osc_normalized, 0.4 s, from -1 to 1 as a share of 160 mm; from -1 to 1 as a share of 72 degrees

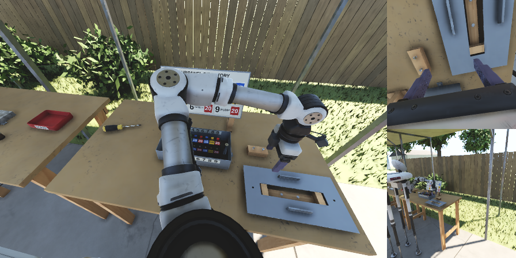R 590 -226 132, -1 0 -100, -100 -2 1, 88. Base. Head 10 46. Camera 249 14 585, 69 12 -72, 18 -98 0

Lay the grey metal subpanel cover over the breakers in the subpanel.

[-0.091, -0.491, -0.124, 0.000, 0.000, 0.000, -0.60, 0.000, 0.000, 0.000, 0.000, 0.000]
